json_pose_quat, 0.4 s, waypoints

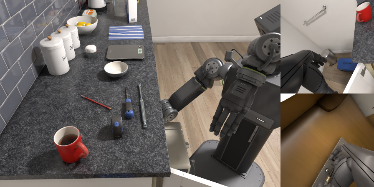R 679 -295 351, 29 95 -10, 95 -30 -13, 37, tips 13 6 95, 13 73 96, 5 37 62, -8 34 56, -18 33 50. L 468 -5 729, 0 0 -100, -100 0 0, 81, tips 13 10 103, 18 -89 104, 3 -90 105, -11 -90 102, -24 -88 86. Camera 893 98 1133, -55 -53 -64, -69 72 0
{"right": {"position": [0.679, -0.295, 0.351], "rotation": [0.434, -0.623, -0.403, -0.511], "gripper": 0.037, "thumb": [0.013, 0.006, 0.095], "index": [0.013, 0.073, 0.096], "middle": [0.005, 0.037, 0.062], "ring": [-0.008, 0.034, 0.056], "little": [-0.018, 0.033, 0.050]}, "left": {"position": [0.468, -0.005, 0.729], "rotation": [0.001, 0.708, -0.706, -0.001], "gripper": 0.081, "thumb": [0.013, 0.010, 0.103], "index": [0.018, -0.089, 0.104], "middle": [0.003, -0.090, 0.105], "ring": [-0.011, -0.090, 0.102], "little": [-0.024, -0.088, 0.086]}}

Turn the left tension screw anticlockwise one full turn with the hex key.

{"right": {"position": [0.674, -0.299, 0.352], "rotation": [0.449, -0.603, -0.411, -0.515], "gripper": 0.042, "thumb": [0.013, 0.003, 0.098], "index": [0.013, 0.077, 0.100], "ring": [-0.008, 0.035, 0.056], "little": [-0.017, 0.033, 0.050]}, "left": {"rotation": [0.000, 0.708, -0.706, 0.000]}}
